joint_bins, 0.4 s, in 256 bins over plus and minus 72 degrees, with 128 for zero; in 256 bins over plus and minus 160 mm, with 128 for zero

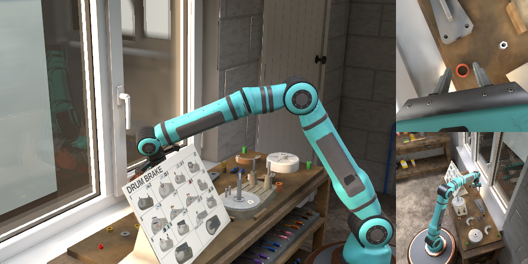R joints -37 27 86 -17 88 -38, 711 402 780, -9 -43 -90, -98 21 0, 50. Base. Camera -383 1784 1564, 54 -78 -31, -82 -57 1

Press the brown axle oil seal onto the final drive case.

128 129 129 128 127 128 117 128 128 128
